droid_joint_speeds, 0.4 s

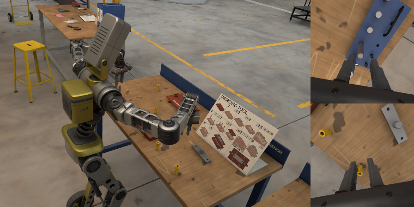R joints 117 77 -111 113 -82 93 -25, 375 -360 191, 0 0 -100, 87 -50 0, 22. L joints 122 78 -122 119 -85 86 -37, 359 345 159, 1 -1 -100, -97 -24 0, 34. Torso joints 417. Base. Camera -464 -1156 1032, 53 68 -51, 82 -56 10

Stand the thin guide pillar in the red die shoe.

[0.00, 0.00, 0.00, 0.00, 0.00, 0.00, 0.00, 0.80, -0.16, -0.05, -0.06, -0.04, -0.10, -0.16, 0.00, 0.69, 0.000, 0.000, 0.000, 0.000]
